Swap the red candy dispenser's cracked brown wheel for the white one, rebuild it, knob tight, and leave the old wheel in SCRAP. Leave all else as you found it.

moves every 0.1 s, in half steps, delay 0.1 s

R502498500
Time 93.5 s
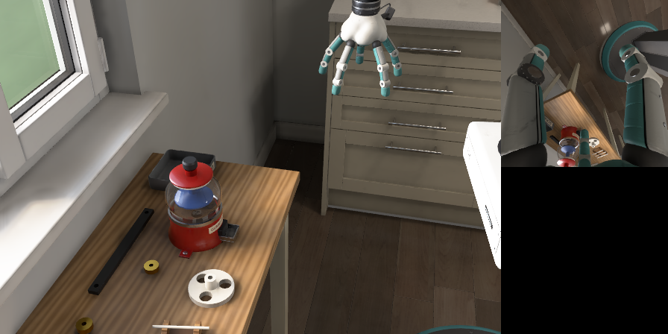C535 R555642541500600500485500401158t500410647i585472647m553573647r447573647l415472647e603526469

B504499500
B514498500
B524497500
B525497500
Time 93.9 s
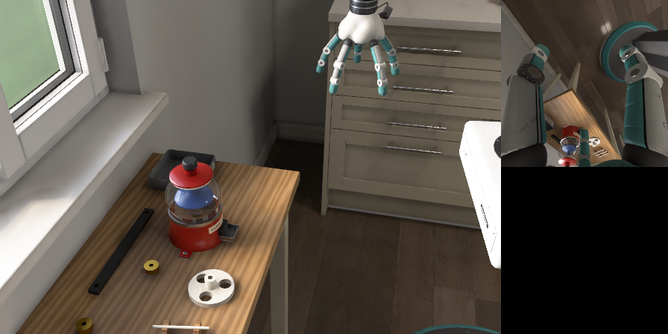C535 R554642541500600500485500401158t500410647i585472647m553573647r447573647l415472647e601526470

B517498500
hold
hold
hold
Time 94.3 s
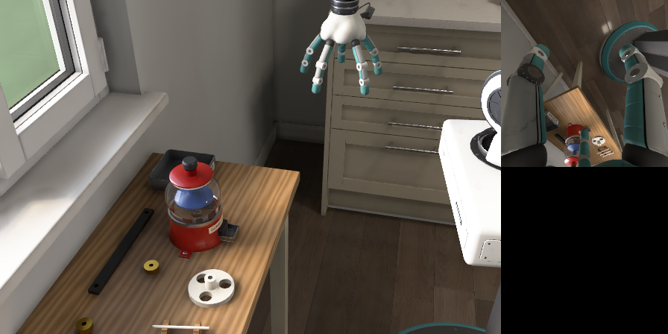C535 R545643544501600500485500401158t500410647i585472647m553573647r447573647l415472647e593526472

hold
hold
R498500500
hold
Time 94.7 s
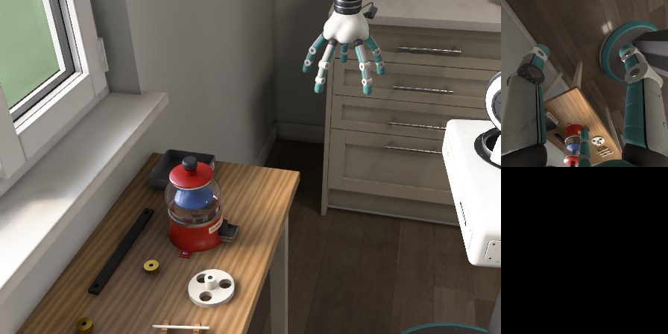C535 R546642544500600500485500401158t500410647i585472647m553573647r447573647l415472647e594526472

hold
R492498491500508500500t500502500i498501500m499499500r501499500l502501500
R481498483500518500500t500505500i495502500m497496500r503496500l505502500
R466496472500526500500t500508500i492503500m495493500r505493500l508503500
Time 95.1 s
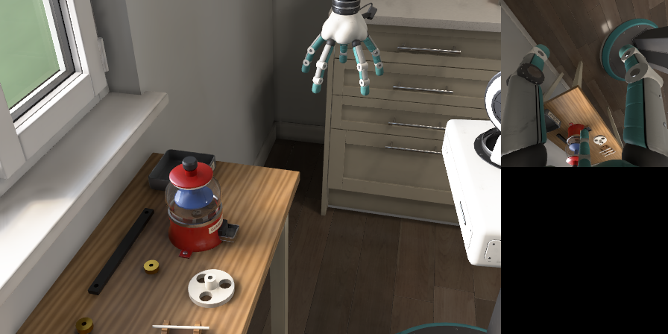C535 R544642542500600500481500402158t500411647i584473647m552572647r448572647l416473647e594526471

R454496462500532500500t500510500i491503500m494492500r506492500l509503500
R447496455500536500500t500510500i490503500m494491500r506491500l510503500
R442496452500536502500t500508500i490503500m494491500r506491500l510503500
R440496450500536502500t500506500i490503500m494491500r506491500l510503500
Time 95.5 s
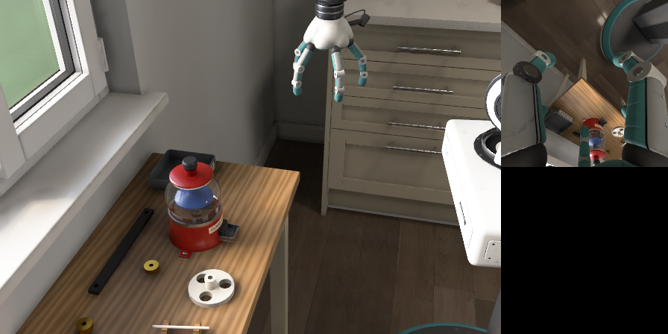C535 R534642534500600500457500410137t500423647i573476647m545562647r455562647l427476647e592526469

R440496450498536500500t500505500i490503500m494491500r506491500l510503500
R440496452498536500500t500506500i490503500m493491500r507491500l510503500
R440496452500536500500t500507500i490503500m493491500r507491500l510503500
R440496450500536500500t500508500i489503500m493491500r507491500l511504500
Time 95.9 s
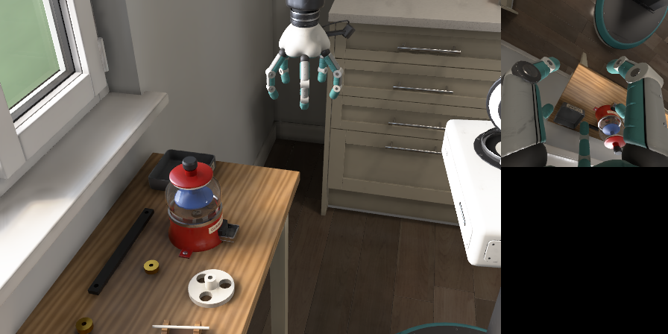C535 R520641523500600500433500425116t500430647i561480647m538552647r462552647l439480647e588526467

R440494450500536502500t500508500i489504500m493491500r507491500l511504500
R442496452498536502500t500508500i489504500m493491500r507491500l511504500
R440496452498536502500t500509500i489504500m493490500r507491500l511503500
R440496452500538500500t500508500i489504500m493490500r507490500l511503500
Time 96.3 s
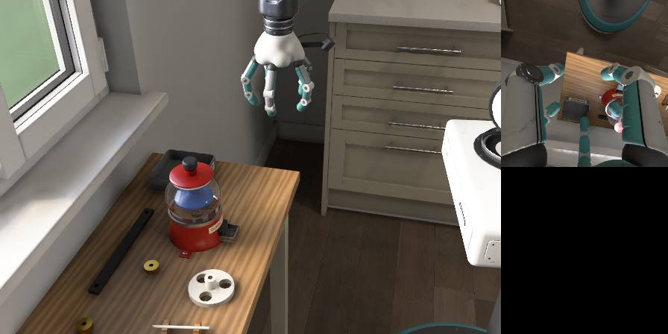C535 R506640512500600500415500447092t500440647i549484647m530541647r470541647l451484647e583527466

R440494452500538500500t500509500i489504500m493490500r507490500l511504500
R442496450498536502500t500510500i493502500m496495500r503495500l507502500
R442496452498536502500t500511500i494502500m496495500r503495500l506502500
R442496452500536500500t500512500i495501500r502497500l505501500
